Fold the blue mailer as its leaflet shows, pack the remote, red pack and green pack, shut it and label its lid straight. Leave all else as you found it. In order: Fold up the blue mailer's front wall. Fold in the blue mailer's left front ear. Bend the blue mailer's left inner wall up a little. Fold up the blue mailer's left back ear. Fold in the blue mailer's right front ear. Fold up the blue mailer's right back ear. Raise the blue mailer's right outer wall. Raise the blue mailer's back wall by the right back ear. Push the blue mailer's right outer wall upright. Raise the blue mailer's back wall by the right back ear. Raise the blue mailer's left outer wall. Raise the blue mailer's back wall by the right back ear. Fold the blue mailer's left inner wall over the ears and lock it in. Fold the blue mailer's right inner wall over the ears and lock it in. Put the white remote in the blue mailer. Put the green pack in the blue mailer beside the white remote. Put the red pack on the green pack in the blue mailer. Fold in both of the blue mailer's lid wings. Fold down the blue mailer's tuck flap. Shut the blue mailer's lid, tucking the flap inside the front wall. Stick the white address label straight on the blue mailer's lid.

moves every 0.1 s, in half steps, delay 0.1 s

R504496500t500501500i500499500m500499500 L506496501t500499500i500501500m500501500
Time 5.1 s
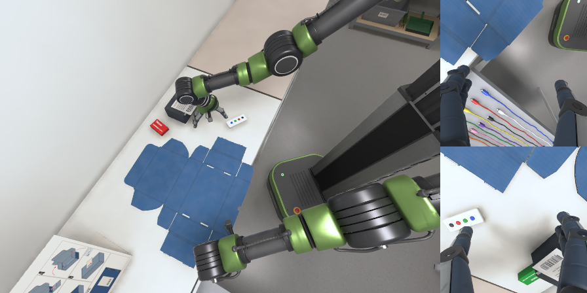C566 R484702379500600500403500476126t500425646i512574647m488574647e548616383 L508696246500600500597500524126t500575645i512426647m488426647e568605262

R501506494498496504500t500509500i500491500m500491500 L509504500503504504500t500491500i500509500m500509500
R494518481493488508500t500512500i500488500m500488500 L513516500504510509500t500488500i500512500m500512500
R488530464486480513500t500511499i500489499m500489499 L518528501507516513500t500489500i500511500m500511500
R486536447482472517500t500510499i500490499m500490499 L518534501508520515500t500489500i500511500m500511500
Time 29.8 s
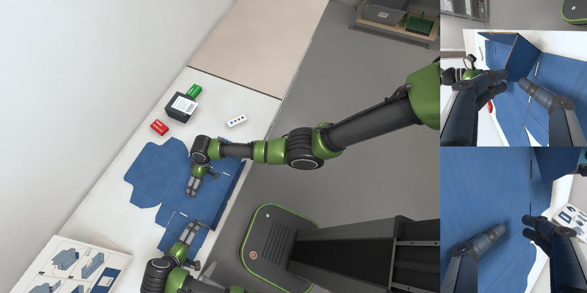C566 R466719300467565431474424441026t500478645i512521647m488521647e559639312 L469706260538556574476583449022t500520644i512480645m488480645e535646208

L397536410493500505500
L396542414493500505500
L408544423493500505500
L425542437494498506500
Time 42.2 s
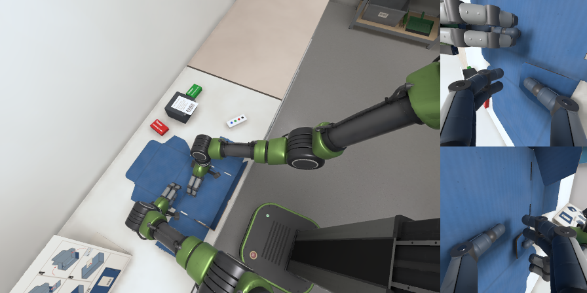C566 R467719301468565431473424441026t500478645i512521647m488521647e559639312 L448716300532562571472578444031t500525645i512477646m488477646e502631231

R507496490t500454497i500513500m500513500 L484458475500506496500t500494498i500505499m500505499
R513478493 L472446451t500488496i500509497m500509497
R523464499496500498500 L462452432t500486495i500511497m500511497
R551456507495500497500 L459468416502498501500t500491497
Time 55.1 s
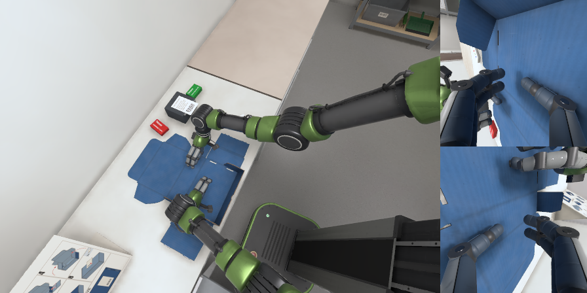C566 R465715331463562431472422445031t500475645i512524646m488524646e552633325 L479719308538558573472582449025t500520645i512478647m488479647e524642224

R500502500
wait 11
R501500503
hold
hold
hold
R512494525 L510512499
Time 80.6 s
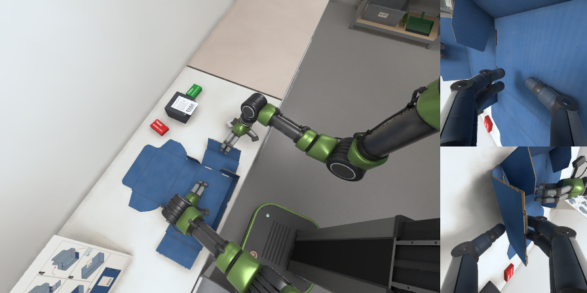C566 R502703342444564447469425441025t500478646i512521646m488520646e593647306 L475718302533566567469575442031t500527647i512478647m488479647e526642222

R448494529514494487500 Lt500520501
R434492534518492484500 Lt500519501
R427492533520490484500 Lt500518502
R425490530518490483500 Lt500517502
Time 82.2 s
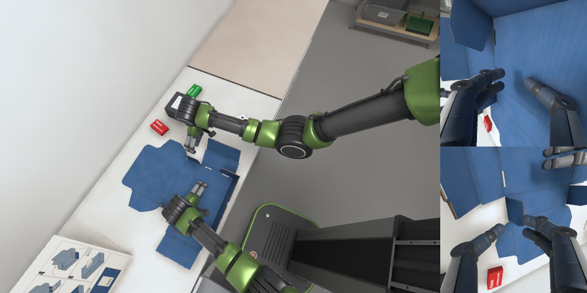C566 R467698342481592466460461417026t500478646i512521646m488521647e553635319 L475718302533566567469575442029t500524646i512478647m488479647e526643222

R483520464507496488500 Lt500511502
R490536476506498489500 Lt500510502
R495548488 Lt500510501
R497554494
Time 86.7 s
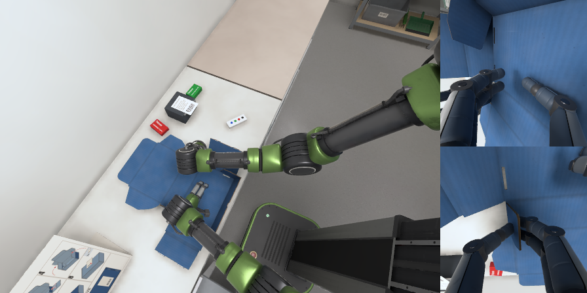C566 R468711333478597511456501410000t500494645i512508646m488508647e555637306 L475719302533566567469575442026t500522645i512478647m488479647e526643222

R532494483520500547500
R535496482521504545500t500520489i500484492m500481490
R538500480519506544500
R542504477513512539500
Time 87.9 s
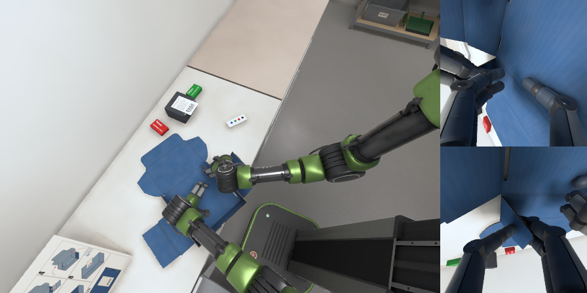C566 R483714325449583522443487419000t500497642i512510647m488511649e586646303 L475719301533566567469575441027t500523645i512478647m488479647e526642222

hold
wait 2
R506516497 L501508503
R501510498 L501512503
R497506501496498495500 L501514503
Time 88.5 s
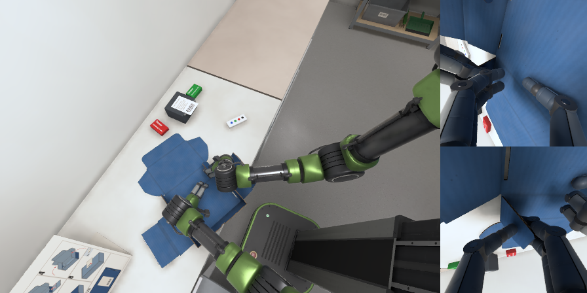C566 R484715325450584522442486420000t500497642i512511647m488512649e585646303 L475719301533566567469575441027t500523645i512478647m488479647e526642222

R495504502494496494500 Lt500509503
R491502504491494488500
R485502506489492483500
R477500508486490476500 Lt500512503
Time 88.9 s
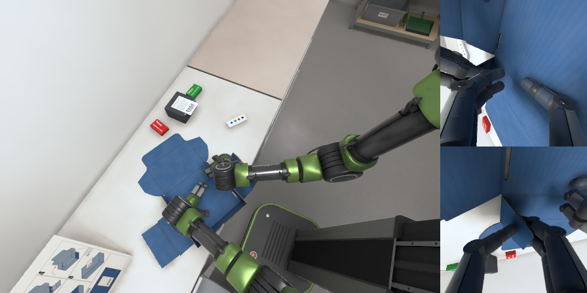C566 R483714325453586520443487419000t500497642i512511647m488511649e584646303 L475719301533566567469575441024t500520645i512478647m488479647e525642222

R473500508486488472500 Lt500513503
R468500508483486468500t500517491i500482491m500479490 L504508500t500514503
R466498509483486464500 L504508500
R461498513484484462500 L501508503t500515503
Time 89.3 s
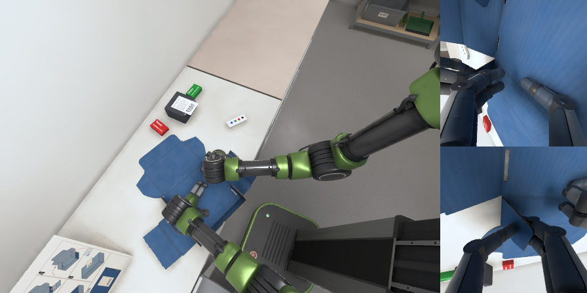C566 R480714327464593512446490417000t500497642i512511647m488510648e575645304 L475719302533566567468575442024t500520645i512478647m488479647e525642223

R456498517487484461500 L498510508
R453496520489484462500 L493510512t500515503
R451496523490486463500i500480490 L490510515t500516503
R453496524491488466500 L489510517
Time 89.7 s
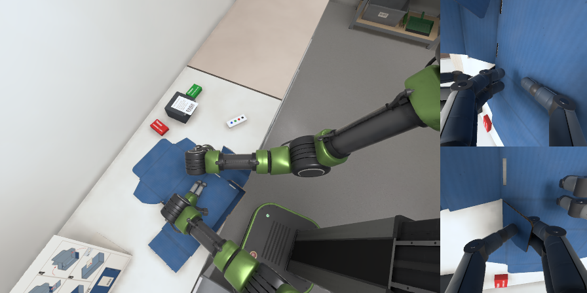C566 R474714329483599503451494413000t500498642i512512648m488510648e559639306 L473719303533566568468575442024t500520645i512478647m488479647e524642224

R457496525495490472500 L488510518
R464496524495492479500 L489510517t500517503
R472494521497496485500 L490510515
R482496517 L493510512t500518504
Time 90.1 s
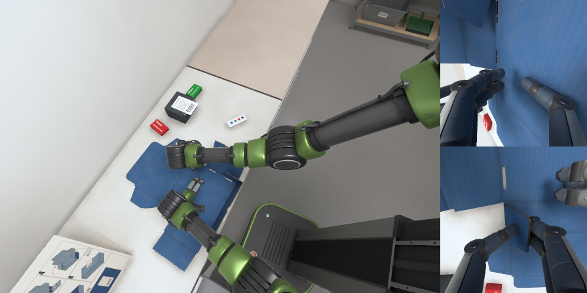C566 R468714332499600499456499410000t500499642i512512648m488510648e542630309 L470719306533566568468575442024t500520645i512478647m488479647e520640227

R489496512 L495508509
L500498504t500519503
R498498504 L502484501501500498500t500519503
L505468498505500496500
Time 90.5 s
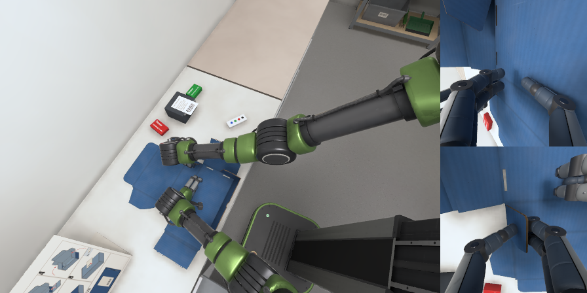C566 R465714334503600498456500410000t500499642i512512648m488511648e535625311 L469719308533566567469575442026t500521646i512478647m488479647e518639229

Rt500515492i500479489m500480490 L510460494510498494500
L528466486516498491500t500509501
L547480480520498488500t500500499
L557500474521496486500t500488498
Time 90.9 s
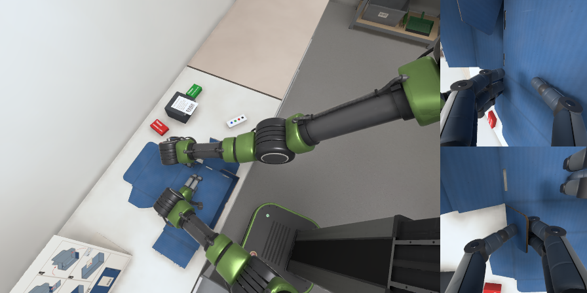C566 R465714335503600498456500410000t500499642i512512648m488510648e535625311 L470714308534563570471578445042t500538648i512478647m488479647e521640226

L554514477518496487500t500486498
L538530484t500489498
L522540494504496497500t500494499
L510544499494498503500
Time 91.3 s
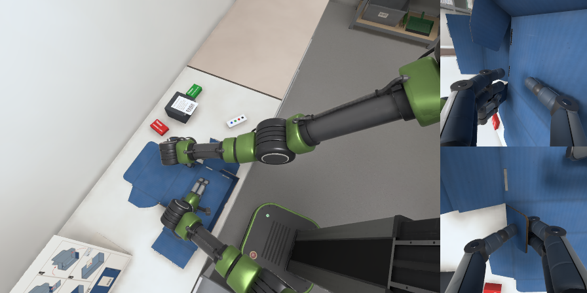C566 R465714334503600498456500410000t500498642i512512648m488510648e535625311 L478715305537553577477585452029t500525646i512478647m488479647e527643220

L504540502487500507500
Ri500478488m500481491 L504530502t500501500
L506526501494502503500
Lt500508501
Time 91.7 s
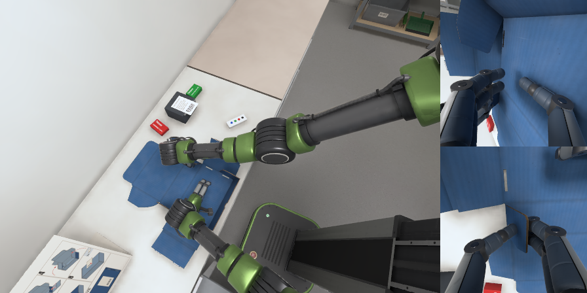C566 R465714335503600499456500410000t500498642i512512648m488510648e535624311 L478720305534559574475581447020t500516644i512478647m488479647e526642222

Lt500510502
Lt500512502
Lt500514503
R501498498502500501500 Lt500516503
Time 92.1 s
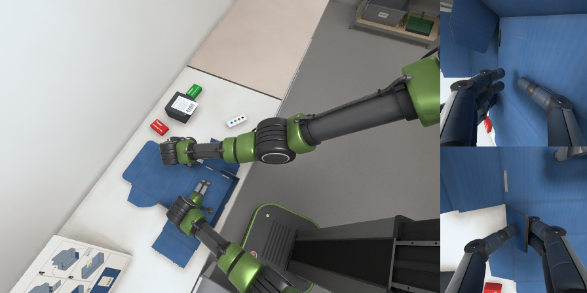C566 R465714335503600499456500410000t500498642i512512648m488510648e534624311 L479720305533561572474579445019t500514643i512478647m488479647e526643222

R506494494511504506500 Lt500518503
R511488488522508514500 Lt500519503
R518484484529510522500 Lt500521503
R521482482529512530500 Lt500522504
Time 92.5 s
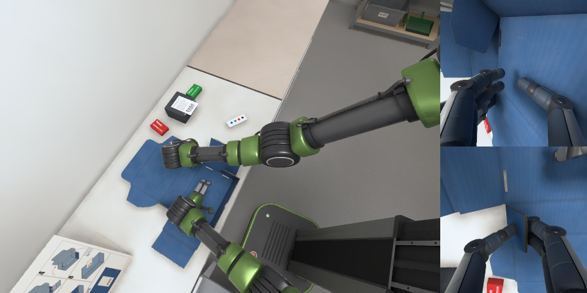C566 R466713334498600505454504411000t500498642i512512648m488510648e537627309 L479720305533561572474579445019t500515643i512478647m488479647e526643222

R526484482528510536500m500482492 Lt500523504
R527486483524506540500 Lt500524504
R532490483522504544500 Lt500526504
R534492484519500544500 Lt500527504
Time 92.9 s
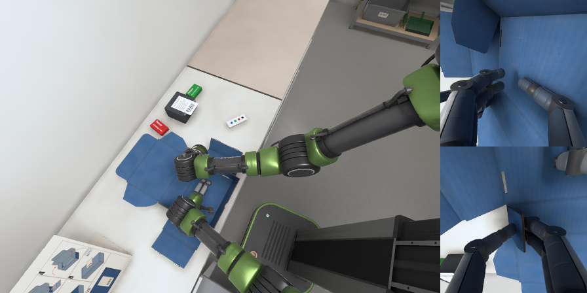C566 R469712332480596521449508414000t500497643i512511647m488510648e552636305 L479720305533561572474580445020t500516643i512478647m488479647e526643222

R536494483516498545500 Lt500528504
R534494484514496542500 Lt500529504
R526496487510496533500 Lt500530504
R516494491506498519500t500518490 Lt500531504
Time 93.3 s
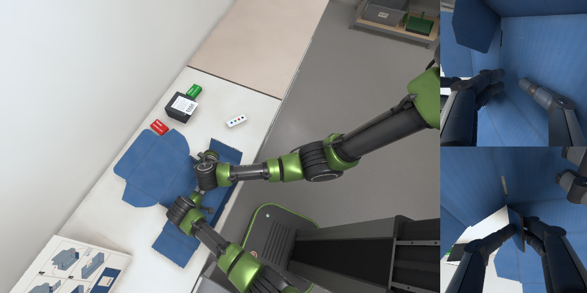C566 R473711330458586529448503415000t500497643i512511647m488510648e569643303 L479720305533560572474580445021t500517644i512478647m488479647e526643222

Lt500532504
Lt500533504
Lt500534503
Rt500519489i500480489m500483492 Lt500535503
R505496496 Lt500535503
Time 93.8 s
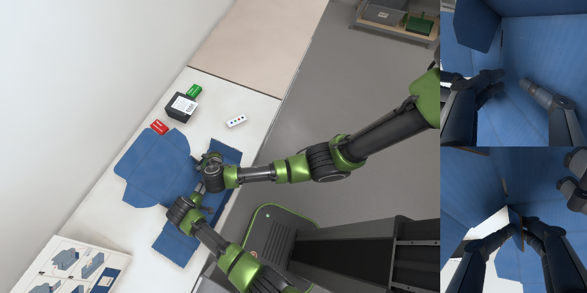C566 R474711330453583530448502414000t500497643i512510647m488510648e575644303 L479720305534560573475580446022t500518644i512478647m488479647e526643222

R512498491504506509500 Lt500536503
R521500486507512517500
R531506480505516521500 Lt500536503
R537510477498516517500 Lt500537503
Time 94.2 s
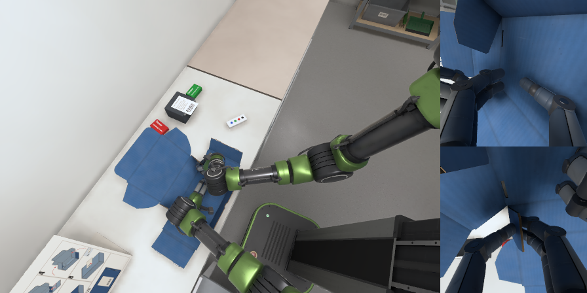C566 R476711329450580533445501416000t500497643i512510647m488510648e576645303 L479720305534560573475580446023t500518644i512478647m488479647e526643222

R540518476488514509500
R539524478481512501500
R536532481473512495500
R531534485470510488500t500519488i500481490m500484493
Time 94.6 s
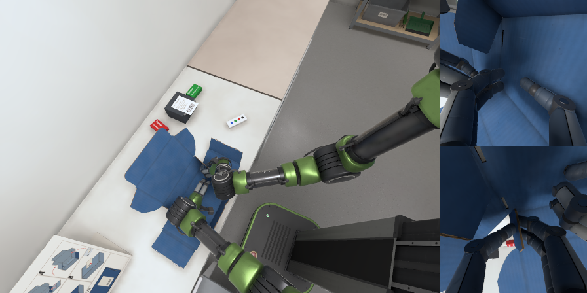C566 R481714326448578533439493421000t500497643i512510647m488510648e581646302 L479720305534559573475580446023t500519644i512478647m488479647e526642222

R522528489476508489500
hold
hold
hold
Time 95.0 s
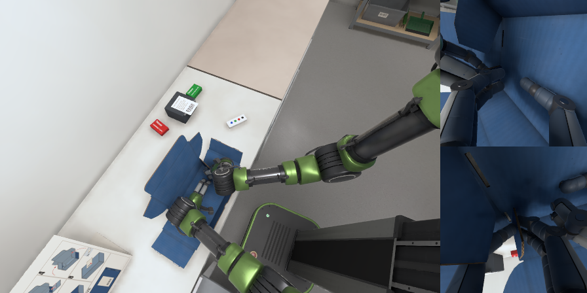C566 R484717325452584526436486424000t500497643i512511647m488511648e582646303 L479719305534559573475581447023t500519644i512478647m488479647e526642222

hold
hold
R503504504 L504524502
R500506509499498497500 L501524507504500497500
R495506518499496497500 L498524517504498497500
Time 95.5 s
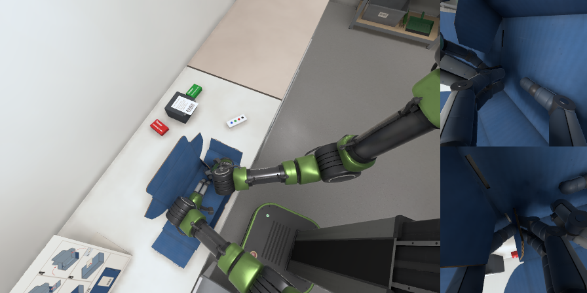C566 R484717325452584526436486425000t500497643i512511647m488511648e582646303 L479720305534559573475581446023t500519644i512478647m488479647e526642222

R489508528499494497500 L494524528504496497500
R484510537499492497500 L491524538503494499500t500536503
R481512544499490497500 L490524544501492498500
R480512546498490499500 L491526543501492498500
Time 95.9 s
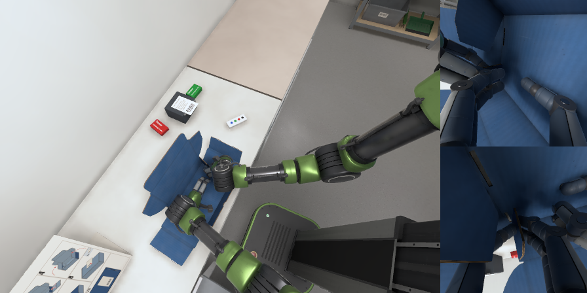C566 R483717328452584524438486423000t500498642i512511647m488511648e581646303 L477719308532559574476581446024t500520644i512478647m488479647e524641224

R482512542498492499500 L494526540502492496500
R485510535498494499500 L497526530502494496500
R488510526 L501526523
R493508517501496498500 L504526514501498498500
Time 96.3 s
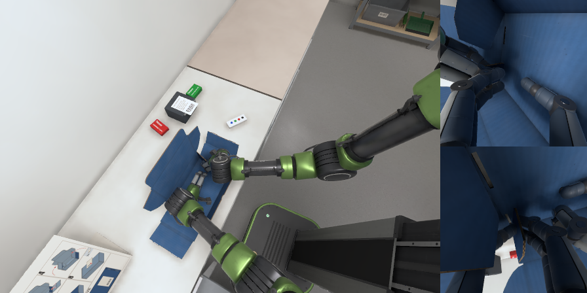C566 R480718334450584521441486420000t500498642i512512647m488511648e580645305 L475719314529559576478581445024t500520644i512478647m488479647e521640229

hold
hold
Ri500478489
hold
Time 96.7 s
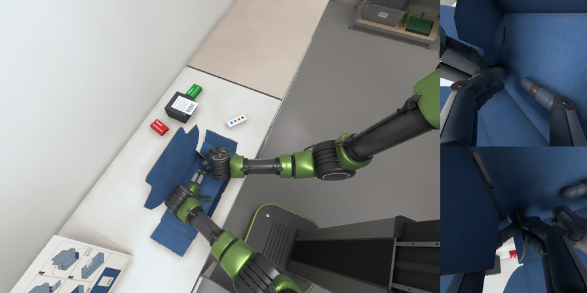C566 R479718335450584521443486419000t500498642i512512647m488511648e579645305 L474719316528559576478581445024t500520644i512478647m488479647e520639230

hold
R498510504 L508512502504502497500t500544500i500492500m500492500
R498512504500500500500 L508496502505502496500t500552497i500483500m500483500
R501512503 L506474501508502493500t500557495i500477500m500476500
L505456496507500490500t500561491i500469500m500473500
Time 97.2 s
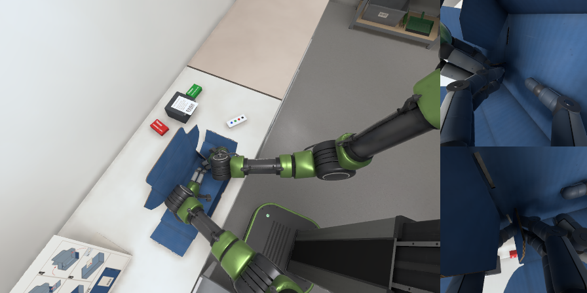C566 R480718336450584521443486419000t500498642i512512647m488511648e579645305 L475717317528558577478582447041t500529645i512475646m488468647e521639229

R498514499 L505448482506494485500t500559487i500459500m500473499
R497512496503502499500i500481490m500480492 L506450472502486480500t500560481i500443494m500466498
L505460457500478475500t500547482i500456492m500474498
L504470447497472471500t500534484i500477494m500487499
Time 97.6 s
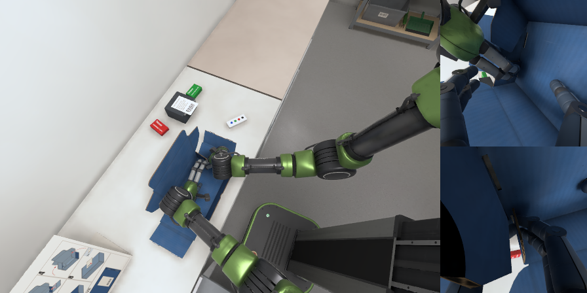C566 R479719336449583520443485419000t500498642i512511646m488513649e580646305 L474707316529552580486585449125t500573644i512427645m488433647e523641226

L503480440498468467500i500502502
L504482438498466465500t500515490i500511506
L503480440498464465500t500507495i500510505
L502478442499466468500t500499501
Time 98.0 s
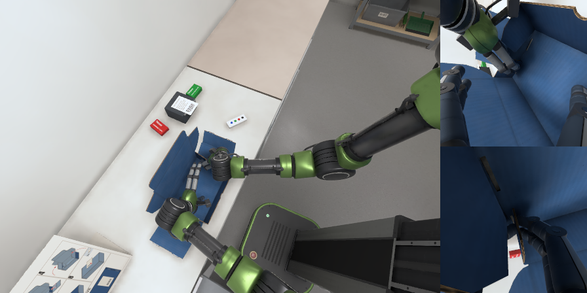C566 R479719336449583521443485419000t500498642i512511646m488513649e580646305 L474704307524549584509585448126t500597632i512422645m488425646e527643220

L502476442498466470500t500485511
L501478444500466470500t500480512
L503480445500468470500t500482510
L503482445499468472500
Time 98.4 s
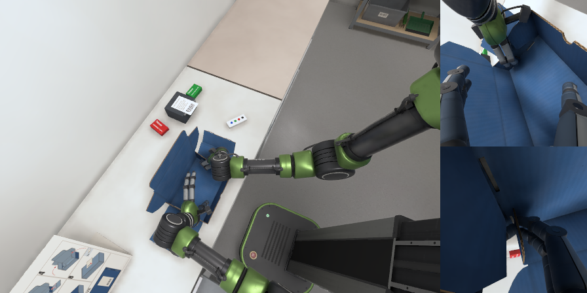C566 R479719336449583521443485419000t500498642i512511646m488512649e580646305 L474700298515546587533581451126t500582643i512425647m488426646e532645214

L502484446499470472500
L502486446498470474500
L501486448500472475500
L503488449500472475500
